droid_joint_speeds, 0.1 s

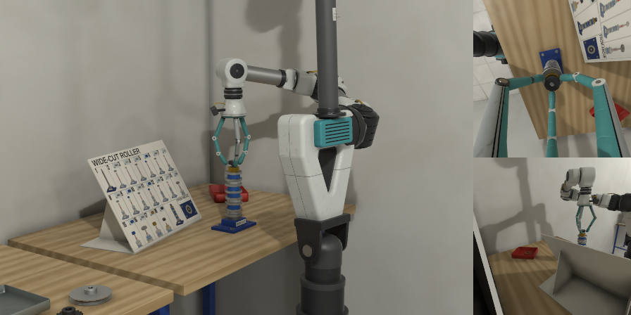R joints 109 43 -87 107 -75 100 -82, 446 -116 217, 0 0 -100, 84 -54 0, 38, tips 0 -25 200, 22 13 200, -22 12 200. Torso joints 321. Base. Camera -1041 1406 606, 69 -71 -17, -72 -70 0

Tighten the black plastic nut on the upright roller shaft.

[-0.12, 0.00, 0.15, 0.01, -0.06, 0.09, -2.02, 0.78, 0.000, 0.000, 0.000, 0.000, 0.000, 0.000, 0.000, 0.000, 0.000, -0.001, 0.000, 0.000, 0.00]
